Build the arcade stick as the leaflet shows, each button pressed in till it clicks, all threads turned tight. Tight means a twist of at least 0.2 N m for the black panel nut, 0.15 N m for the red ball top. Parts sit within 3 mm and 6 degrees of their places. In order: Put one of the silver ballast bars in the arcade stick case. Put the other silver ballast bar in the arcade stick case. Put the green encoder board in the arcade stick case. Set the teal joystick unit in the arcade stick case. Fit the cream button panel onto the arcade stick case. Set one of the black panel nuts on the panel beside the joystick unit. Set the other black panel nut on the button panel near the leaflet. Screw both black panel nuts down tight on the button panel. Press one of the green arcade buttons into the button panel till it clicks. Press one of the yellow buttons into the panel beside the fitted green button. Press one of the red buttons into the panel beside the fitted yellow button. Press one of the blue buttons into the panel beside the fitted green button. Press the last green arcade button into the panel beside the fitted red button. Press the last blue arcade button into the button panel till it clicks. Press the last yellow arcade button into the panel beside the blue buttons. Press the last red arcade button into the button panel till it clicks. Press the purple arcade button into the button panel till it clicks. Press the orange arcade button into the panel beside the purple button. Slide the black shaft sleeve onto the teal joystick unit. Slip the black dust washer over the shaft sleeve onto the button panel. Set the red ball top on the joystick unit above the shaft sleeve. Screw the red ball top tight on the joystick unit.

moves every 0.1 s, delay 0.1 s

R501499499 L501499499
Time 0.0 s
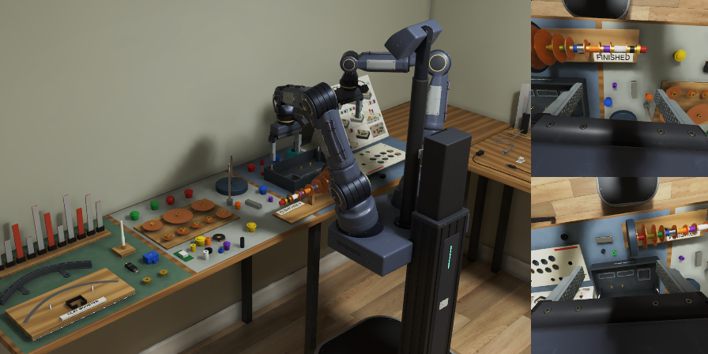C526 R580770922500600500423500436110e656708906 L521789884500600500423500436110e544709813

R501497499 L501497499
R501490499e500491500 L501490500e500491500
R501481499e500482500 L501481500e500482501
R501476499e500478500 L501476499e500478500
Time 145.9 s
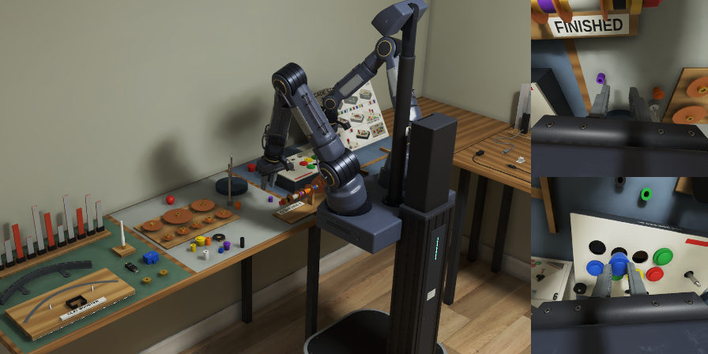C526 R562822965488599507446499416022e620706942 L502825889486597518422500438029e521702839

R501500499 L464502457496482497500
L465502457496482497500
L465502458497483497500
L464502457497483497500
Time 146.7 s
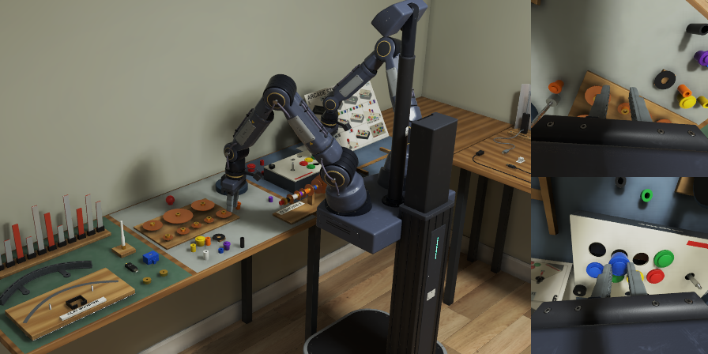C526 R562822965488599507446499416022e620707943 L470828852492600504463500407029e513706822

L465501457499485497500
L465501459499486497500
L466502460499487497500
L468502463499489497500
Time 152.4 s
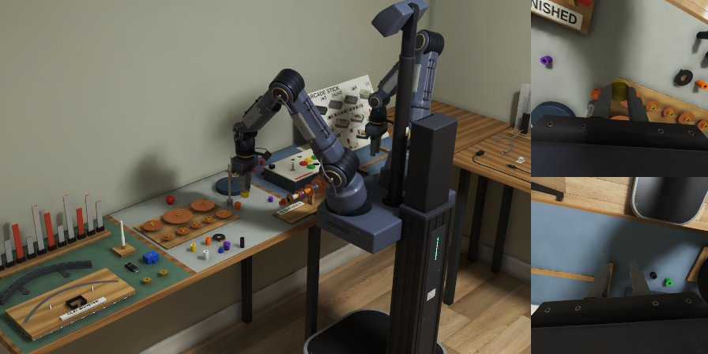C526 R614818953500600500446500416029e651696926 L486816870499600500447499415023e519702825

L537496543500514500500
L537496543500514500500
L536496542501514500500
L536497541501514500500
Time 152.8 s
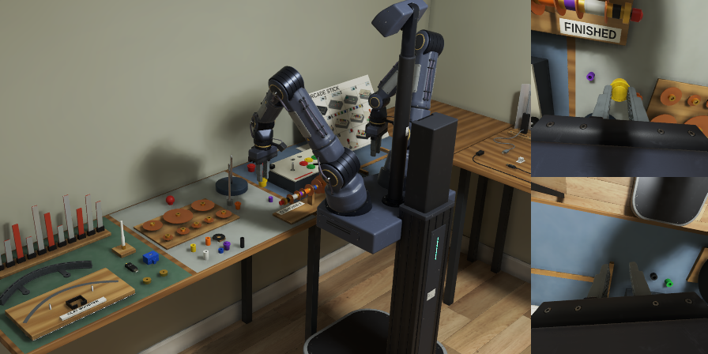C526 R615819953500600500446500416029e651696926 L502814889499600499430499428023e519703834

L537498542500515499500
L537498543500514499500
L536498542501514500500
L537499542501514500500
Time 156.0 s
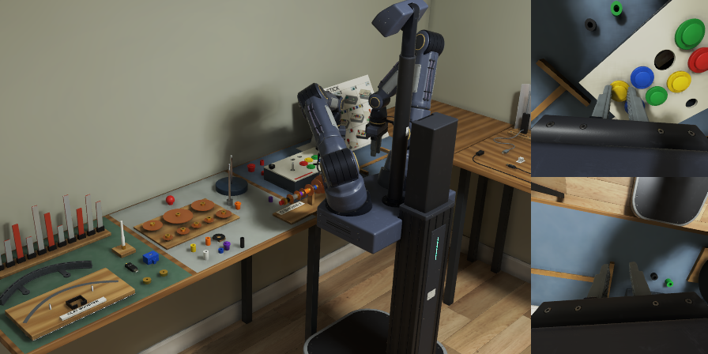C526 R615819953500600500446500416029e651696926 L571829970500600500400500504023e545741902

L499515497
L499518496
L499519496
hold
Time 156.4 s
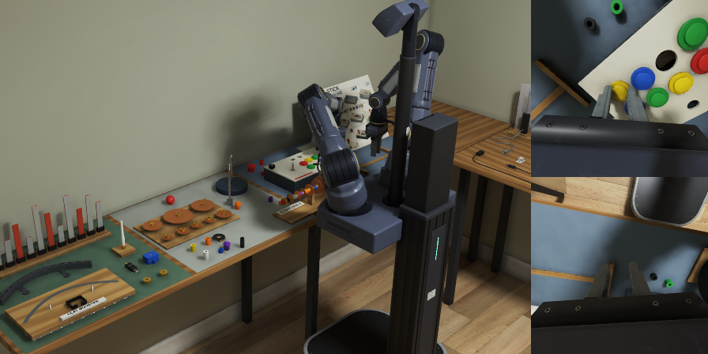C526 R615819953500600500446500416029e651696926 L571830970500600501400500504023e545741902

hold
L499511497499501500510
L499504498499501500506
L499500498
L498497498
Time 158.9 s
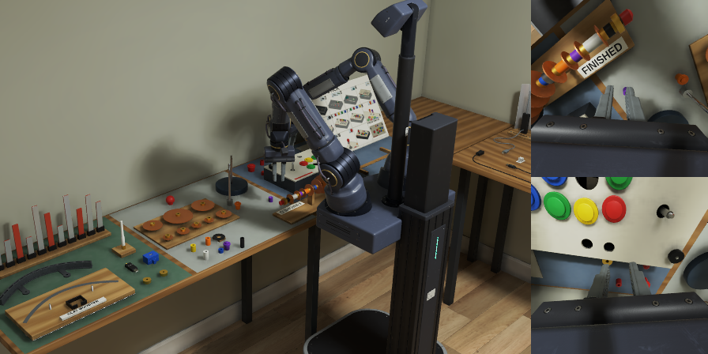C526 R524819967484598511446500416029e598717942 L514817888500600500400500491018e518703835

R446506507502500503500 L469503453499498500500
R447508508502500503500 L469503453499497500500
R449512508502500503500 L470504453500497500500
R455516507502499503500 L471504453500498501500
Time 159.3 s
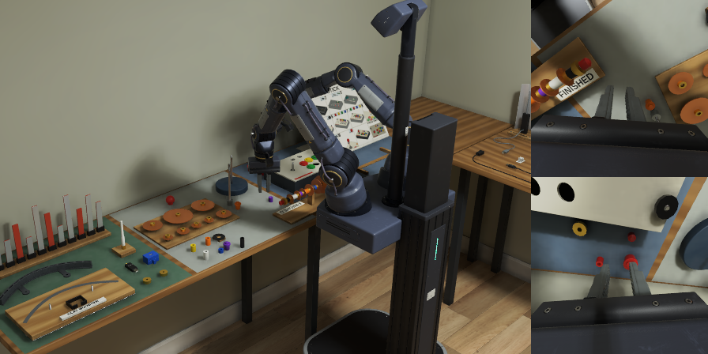C526 R500823971480597513446500416029e583731941 L499819868500600500401500487018e520702822

R470518505502500503500 L472504454500498501500
R484518504 L471505452e499503482
R495510502 L472505452499498500500
L473506453499497500500
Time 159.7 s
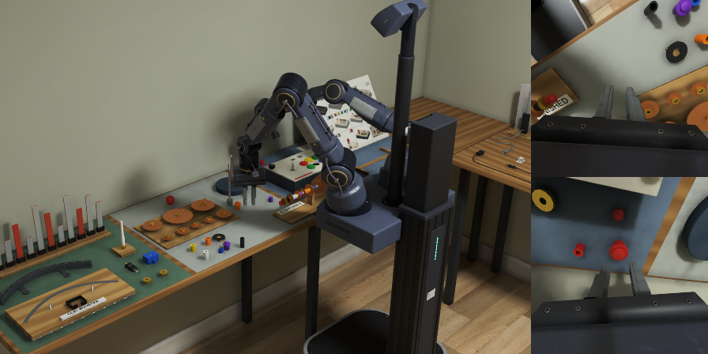C526 R488830973478596515446500416029e572747939 L486821848500600500401500484018e522702813

L474507453
L474507452500498501500
L475508453
L479510456500499500500
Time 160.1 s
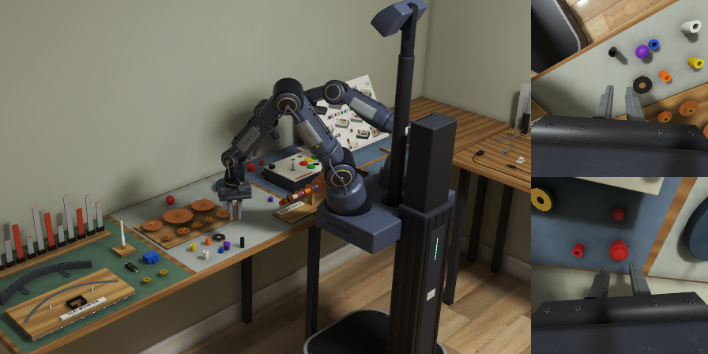C526 R488831973477596515446500416029e572748939 L474825827500600500402500480018e520704808

L486512467499499500500
L493512481
L497507492
L500502497
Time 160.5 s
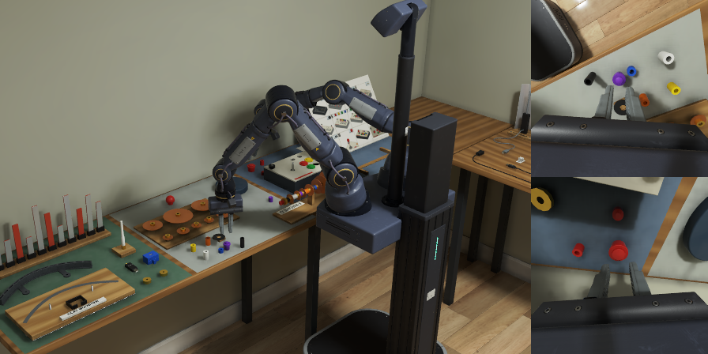C526 R488831973477596515446500416029e572748939 L468830815500600500402500479018e515708804

L501499500
hold
hold
hold
R501510500 L502510500
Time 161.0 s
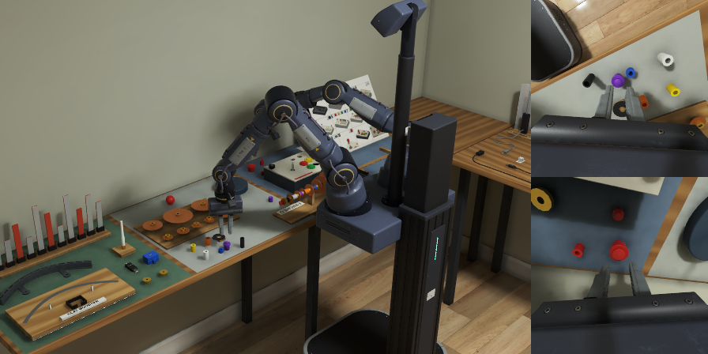C526 R488831973477596515446500416029e572748940 L468830815500600499402500480018e514709804

R500520501 L503520500501500501500
R500522501 L503523500
R500516501 L503518500
R501509500 L503510500
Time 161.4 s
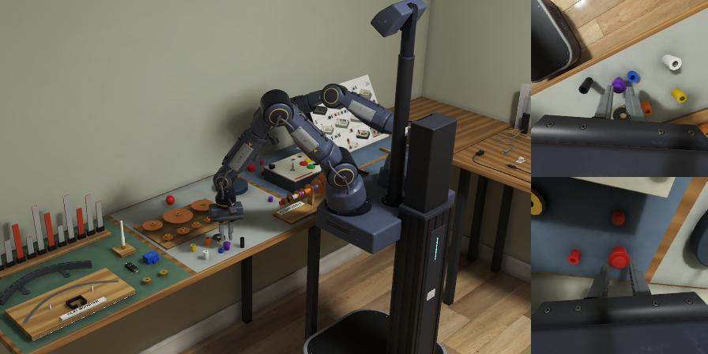C526 R488837973477596515446500416029e571752940 L468837815499600500402499480018e510712803

hold
L501500500
L501500500
hold
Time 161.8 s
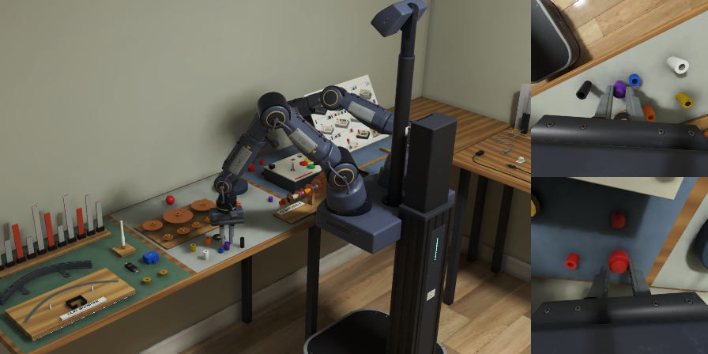C526 R488839973477596515446500416029e570753940 L469840815499600500402499479018e508714804

hold
R501499499500500500489
hold
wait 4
R502497500
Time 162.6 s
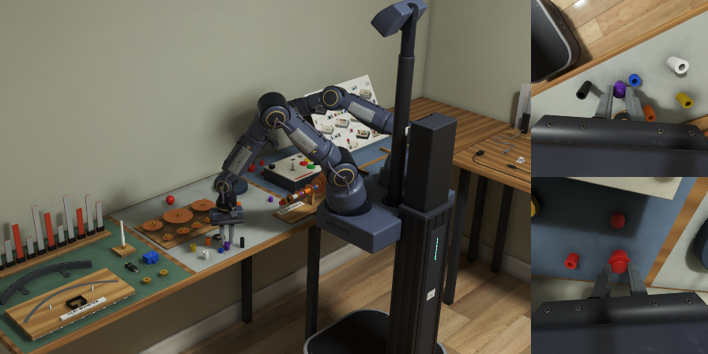C526 R488839973477596515446500416023e570753940 L469840815499600500402499479018e508714804

R505486499500500501495
R509474498e511478506
R522466495e520462507
R536466492e528451505
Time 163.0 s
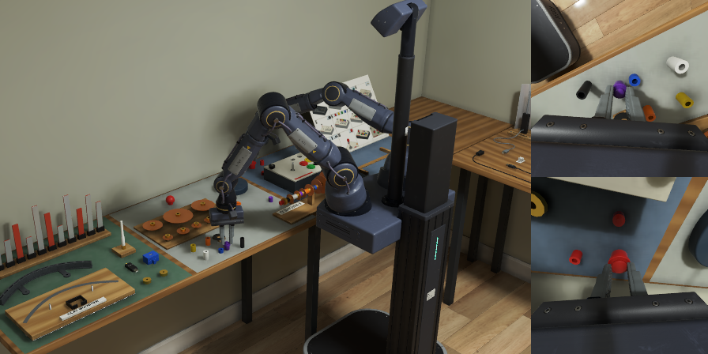C526 R489834972476596515446500416023e573748941 L469840815499600500402499479018e508714804

R545469490e534448502
R548475489e535454500
R551478489e537458498
R553481489e538462496
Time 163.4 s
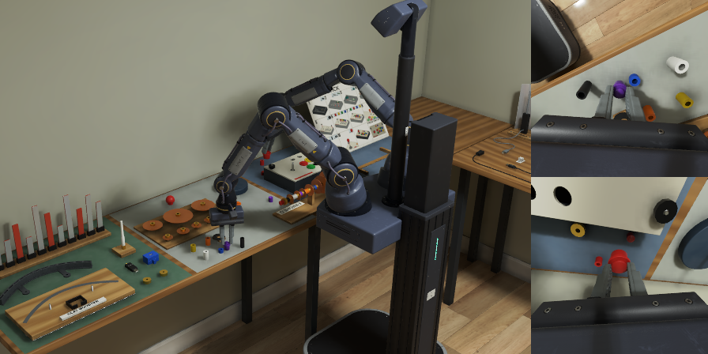C526 R507821968476596515446500416023e587726942 L469840815499600500402499480018e508714804

R554484489
R554487489
R553492489
R555497490
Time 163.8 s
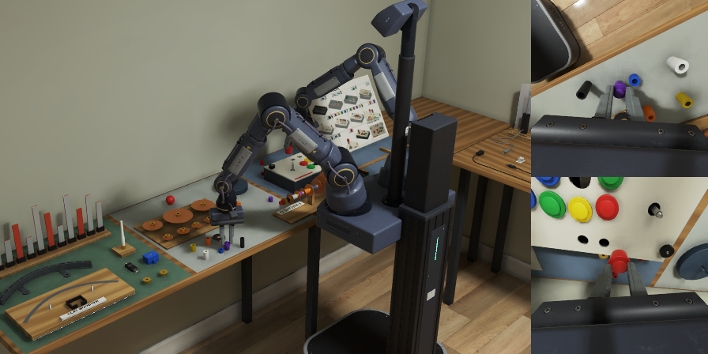C526 R529814963476596515446500416023e604710939 L469840815499600500402499480018e508714804

R552506491
R546514491499499499500
R531519494
R516521497
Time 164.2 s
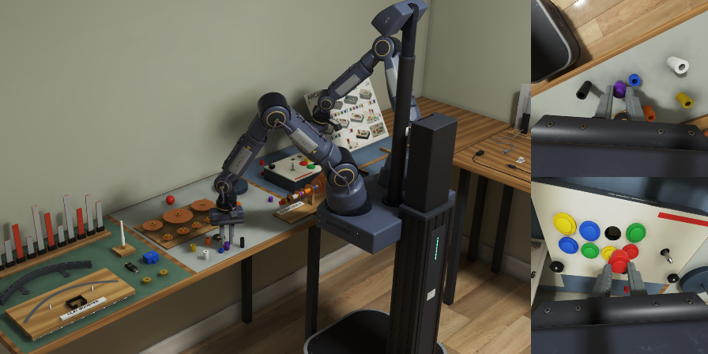C526 R551816959476596515446500416023e617703936 L469840815499600500402499480018e508714804

R506514499
R502504500
hold
hold
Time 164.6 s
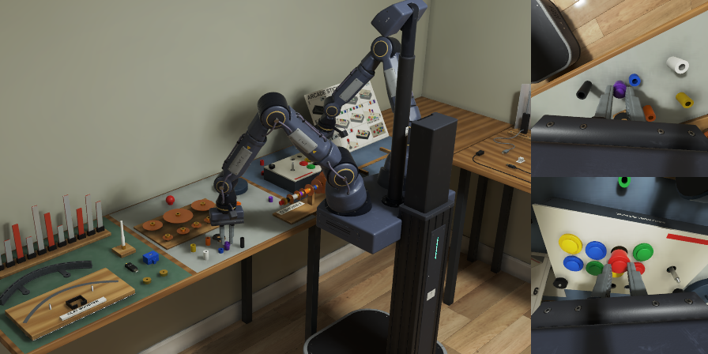C526 R555822958477596514447500415023e615704937 L469840815499600500402499480018e508714804

R501501499
R501502499501500500500
R501505499
R500507499
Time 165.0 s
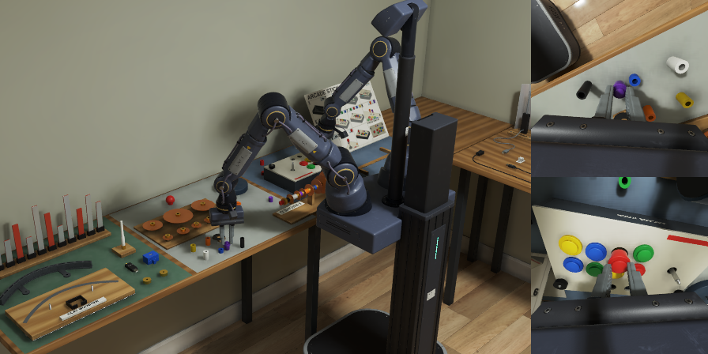C526 R555823958477596515447500416023e615704937 L469840815499600500402499480018e508714804

R501508500
R501509500
R501509500
R501509500
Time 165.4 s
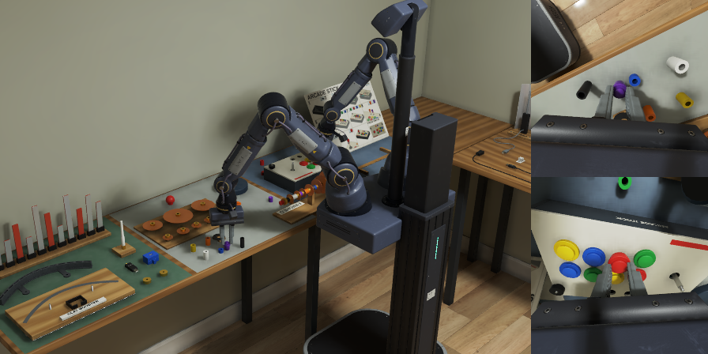C526 R555827958477596515447500415023e611706937 L469840815499600500402499480018e508714804

R502510500
R503510499
R503513499
R503515499
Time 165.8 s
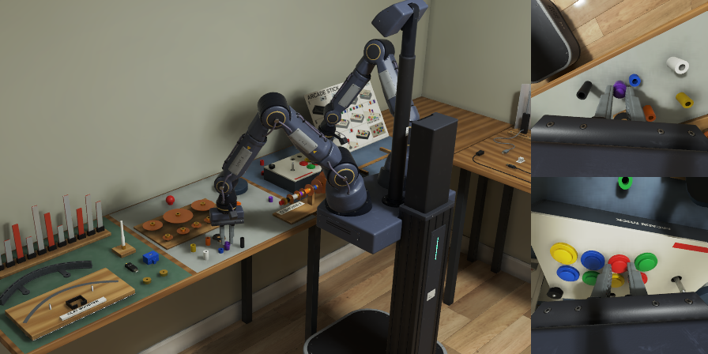C526 R554829958476596516447501415023e608707937 L469840815499600500402499480018e508714804

hold
hold
R503507499499500498510
R502500500499500498506 L501500500500500500491
R502498500 L501500500
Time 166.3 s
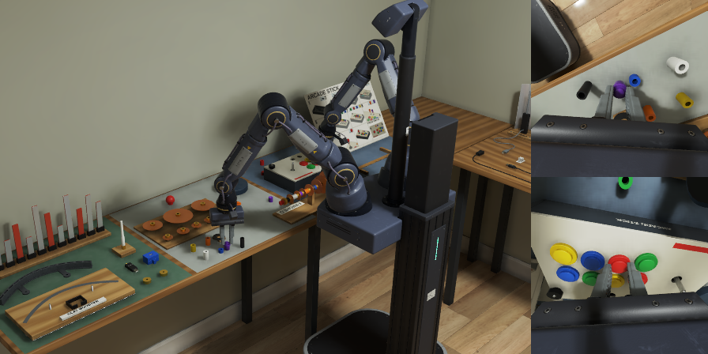C526 R554829958476596516447500415023e609707937 L469840815499600500402499480018e508714804

hold
hold
hold
hold
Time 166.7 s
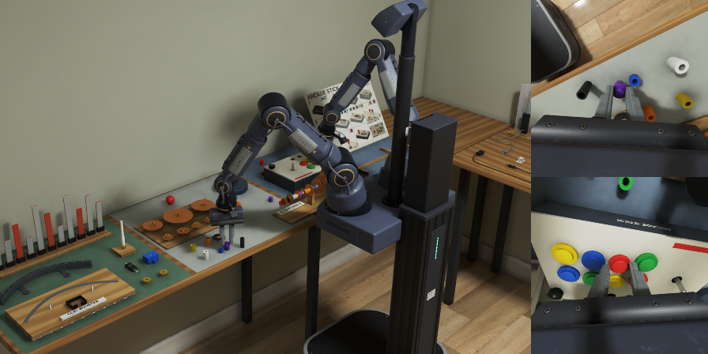C526 R555829958477596515447501415029e609707937 L469840815499600500402500480014e508714803

R501498499 L501499501
R503489499499500499500 L503490504
R507480498498500498500 L506481511500500500496
R520476494497501496500 L512478526
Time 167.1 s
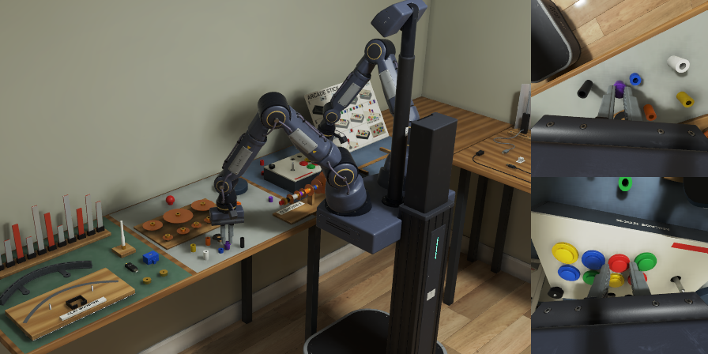C526 R555827958478596515447501415029e611706937 L469839816500600500402500480013e509713804

R532478489496500493500 L517480539
R540483487494500491500 L520483547
R544490485494500491500 L521487550
R545495485494500491500 L522489552
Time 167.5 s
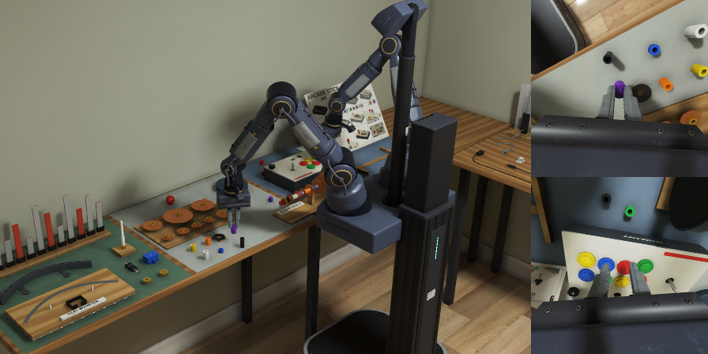C526 R567818954487599509446500416029e624701935 L476830831499600500402499479013e515707810

R542499486495500492500 L522490551
R532504490496500494500 L521491551
R522506493497500496500 L520492552
R510504497 L520492552e494502520
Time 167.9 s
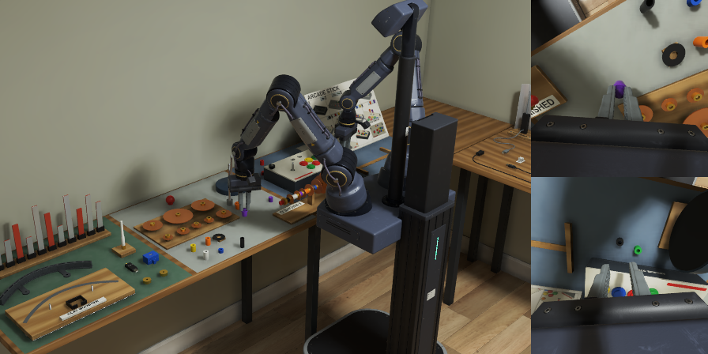C526 R584817948498600502446500416029e633698933 L485826853499600500402499480013e516704818

R503501499500500499500 L520492552
R501500499 L520493552
L521494552
L521494552
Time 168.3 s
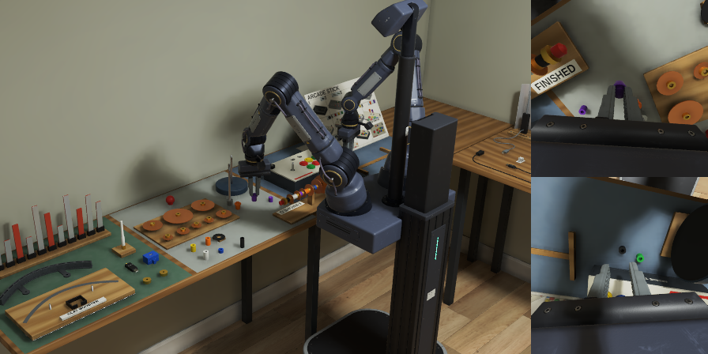C526 R586818947500600500446500416029e633698933 L493823876500600500402499480013e514705828

L520495552
L520495551500499500500
L521495552
L520496551
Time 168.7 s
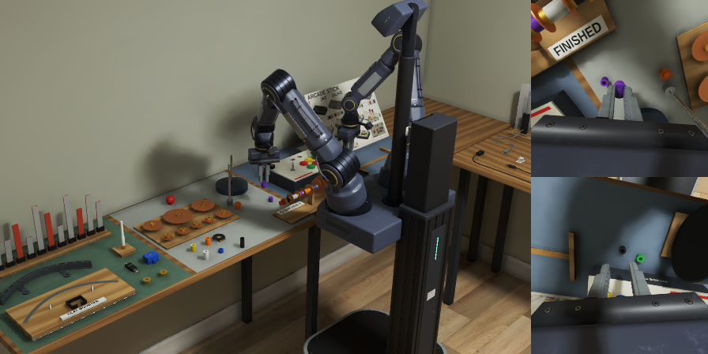C526 R586819947500600500446500416029e633698933 L502821899500600500402500479013e513708843

L521496553
L521496552
L521497550
L522498552
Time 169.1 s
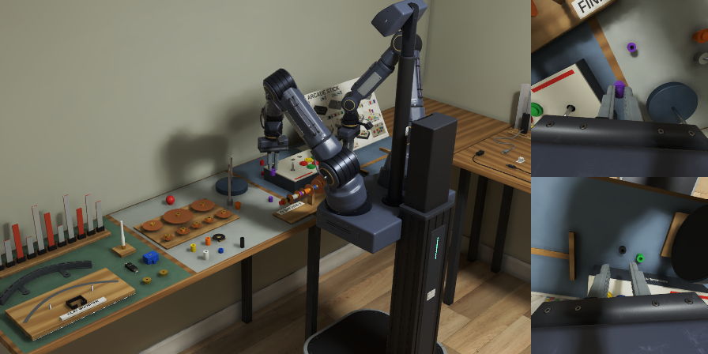C526 R586819948500600500446500416029e633698933 L511819922500600499402499479013e515713860

L522498550
L524498550e511522537
L525499551
L524501549
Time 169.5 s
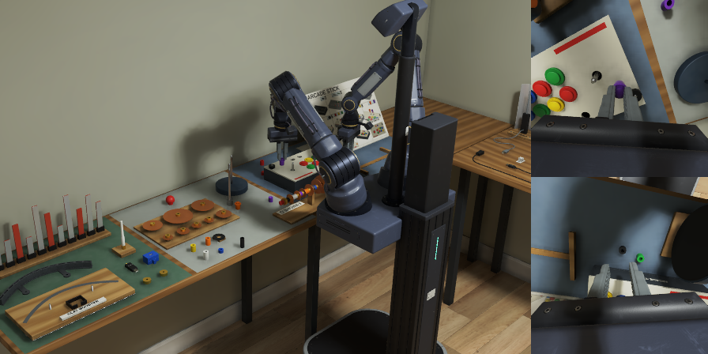C526 R586818948500600500446500416029e633698933 L521818945500600499402500479013e520721876

L526501548
L527502546
L527504544
L521507531
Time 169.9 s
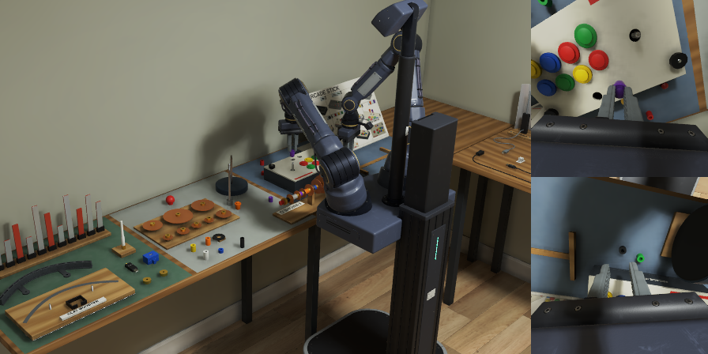C526 R586819948500600500446500416029e633698933 L533819966500600499402500479013e530733893

L513508518
L506505508
hold
hold
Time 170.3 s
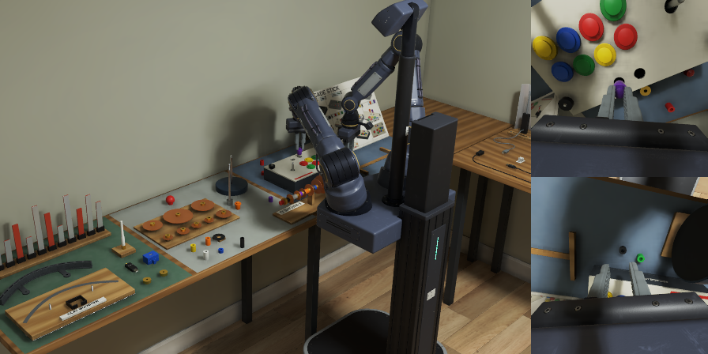C526 R586819948500600500446500416029e633698933 L539822976500600499402499479013e537742900

hold
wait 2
L498499498
R500500498
L499500498
